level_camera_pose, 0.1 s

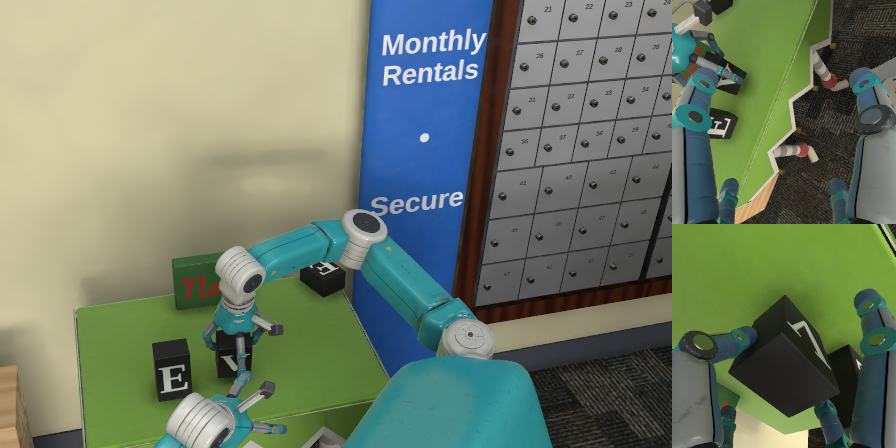R -156 1069 1273, -10 97 24, -95 -3 -30, 62, tips 0 -38 123, 76 0 122, 0 37 123, -76 0 122. L -118 998 993, 17 67 72, 97 0 -23, 126, tips 0 73 123, 73 0 123, 0 -73 123, -73 0 123. Camera 1769, 2 53 85, 100 -4 0
R461767568490597524405497470062t500500500i500500500m500500500r500500500 L470750498517567572597500477126t500500500i500500500m500500500r500500500

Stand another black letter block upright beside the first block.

R461768568489596524407498464047t500508498m500490497
